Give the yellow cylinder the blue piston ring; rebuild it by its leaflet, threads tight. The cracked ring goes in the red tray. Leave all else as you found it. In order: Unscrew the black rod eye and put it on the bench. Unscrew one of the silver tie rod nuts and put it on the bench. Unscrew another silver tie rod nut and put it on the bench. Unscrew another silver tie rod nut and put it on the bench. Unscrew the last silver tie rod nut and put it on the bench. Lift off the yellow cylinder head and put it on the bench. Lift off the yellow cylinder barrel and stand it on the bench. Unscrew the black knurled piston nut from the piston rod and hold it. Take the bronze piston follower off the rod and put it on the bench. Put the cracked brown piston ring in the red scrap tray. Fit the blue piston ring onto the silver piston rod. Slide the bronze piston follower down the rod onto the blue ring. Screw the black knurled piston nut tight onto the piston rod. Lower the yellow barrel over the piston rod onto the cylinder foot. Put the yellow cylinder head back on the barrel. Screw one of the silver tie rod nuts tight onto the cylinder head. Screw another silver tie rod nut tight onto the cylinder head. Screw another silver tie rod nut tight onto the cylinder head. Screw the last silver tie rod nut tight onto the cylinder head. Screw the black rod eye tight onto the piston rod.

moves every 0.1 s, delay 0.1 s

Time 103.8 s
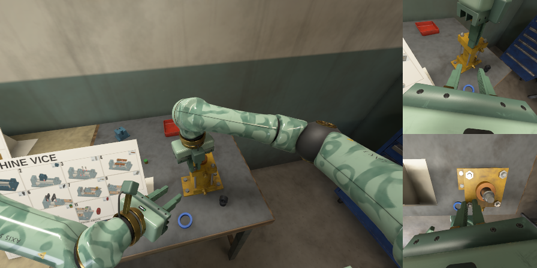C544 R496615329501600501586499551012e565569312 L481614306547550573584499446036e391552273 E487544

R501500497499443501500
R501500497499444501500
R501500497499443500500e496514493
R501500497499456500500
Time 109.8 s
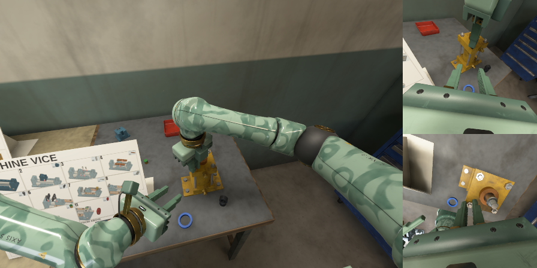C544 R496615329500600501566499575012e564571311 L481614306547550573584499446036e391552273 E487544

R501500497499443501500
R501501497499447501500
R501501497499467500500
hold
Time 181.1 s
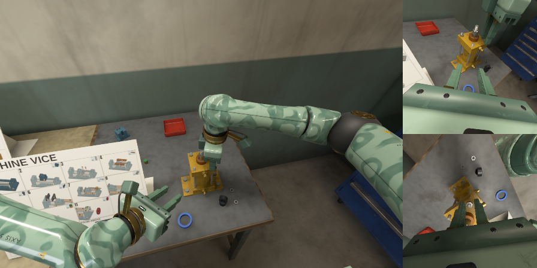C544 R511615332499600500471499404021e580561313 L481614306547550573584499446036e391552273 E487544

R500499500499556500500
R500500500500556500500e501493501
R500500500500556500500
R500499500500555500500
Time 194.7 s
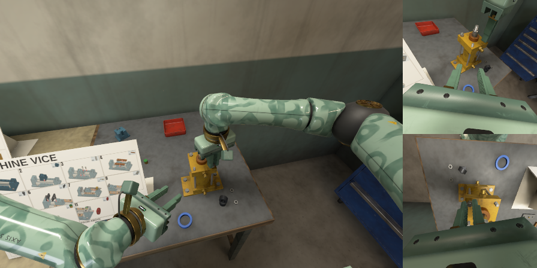C544 R511614332499600500417499444012e580556314 L481614306547550573584499446036e391552273 E487544

R500500498500444501500
R500500498500443500500e498513497
R500500498500444500500
R500500498500444501500
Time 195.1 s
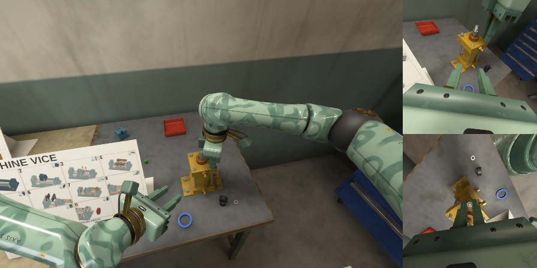C544 R511614332500600499490499401012e580561312 L481614306547550573584499446036e391552273 E487544

R500500498500443501500
R501500498500443500500
R501500499500444500500e497513496
R501500499499443500500
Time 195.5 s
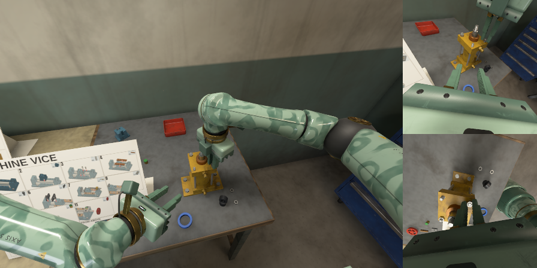C544 R511614332500600500577500436012e579567311 L481614306547550573584499446036e391552273 E487544

R500500499500444501500
R500500499500444501500
R500500498500443501500e496514495
R500500498500443501500
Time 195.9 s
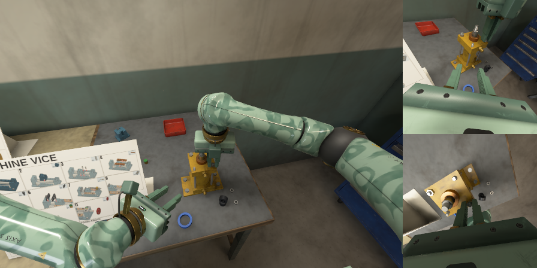C544 R511614332501600500600499507012e577570310 L481614306547550573584499446036e391552273 E487544

R500500498500444501500
R500501498500444501500e495514494
R500501498499443501500
R500501498499443501500e494515493
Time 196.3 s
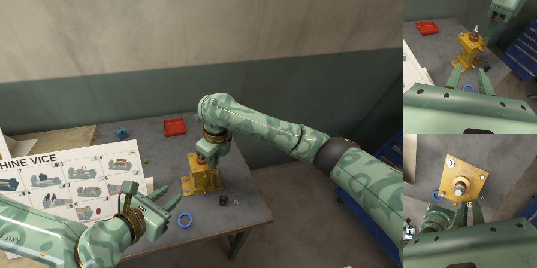C544 R511614332500600501559499581012e576576307 L481614306547550573584499446036e391552273 E487544

R500501498500444501500
R500501498500448501500
R500501498499468500500
R500501497499489500500
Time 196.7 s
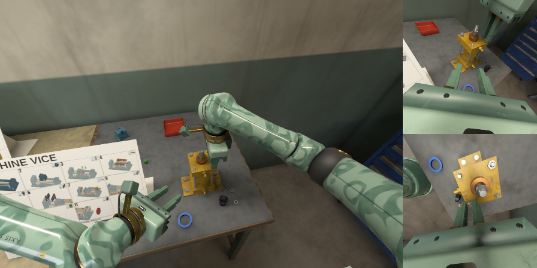C544 R511614332500600502473498596012e573582304 L481614306547550573584499446036e391552273 E487544

hold
hold
R500501497499501500510
R500501497499501500509
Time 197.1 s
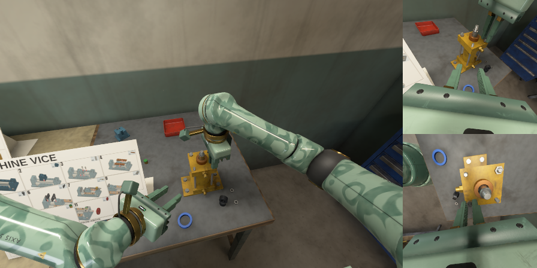C544 R511614332500600501468498595012e573582304 L481614306547550573584499446036e391552273 E487544

Re498504498
hold
R499499500500504500500
R500499500500524500500
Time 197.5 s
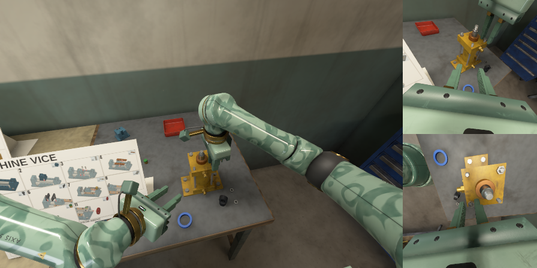C544 R511614332499600501469499595021e573583304 L481613306547550573584499446036e391552273 E487544

R501500500500546499500
R500499500500555499500e505486507
R500499501500556499500
R500499500500556499500
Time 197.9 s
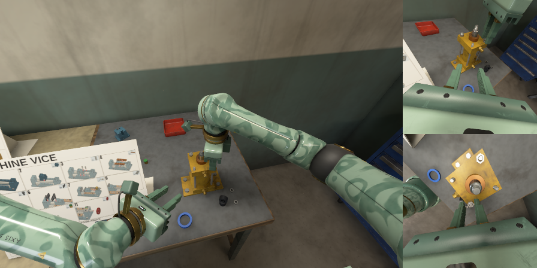C544 R511614332500600501527499596021e575579306 L481613306547550573584499446036e391552273 E487544

R501499499500557499500e505488505
R500499499500556500500
R500499500500556500500
R500499500500557499500
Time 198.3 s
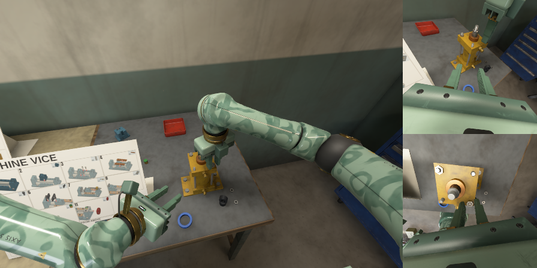C544 R511614332500600500591500542021e577573309 L481614306547550573584499446036e391552273 E487544

R500500500500557499500e502489504
R500500500500557499500
R500499499500556499500
R500499499500556499500
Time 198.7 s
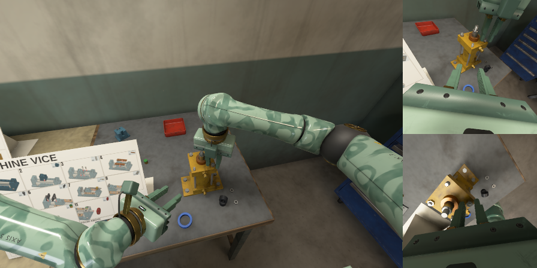C544 R511614332500600499590499457021e578567311 L481614306547550573584499446036e391552273 E487544

R500499500500557500500e503491503
R500499500500556500500
R500499500500557499500
R500499500500556499500
